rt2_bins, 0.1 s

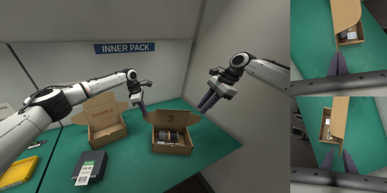R 600 -235 257, 3 29 -96, 100 5 5, 30. L 600 67 181, 2 -31 -95, -100 -6 0, 2. Base. Camera 159 12 589, 84 11 -53, 13 -99 0

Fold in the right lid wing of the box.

0 133 122 120 130 132 129 194 128 128 128 128 128 128 255 128 128 128
